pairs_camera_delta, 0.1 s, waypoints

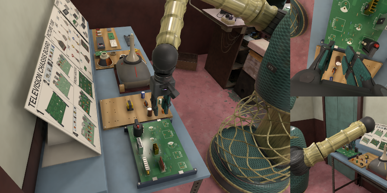R 60 46 787, -2 76 65, -97 15 -21, 30. Camera 658, 2 -76 -65

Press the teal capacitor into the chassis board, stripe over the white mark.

position x=+8 y=-47 z=+73 rotation rx=+0.2 ry=+0.0 rz=-0.1
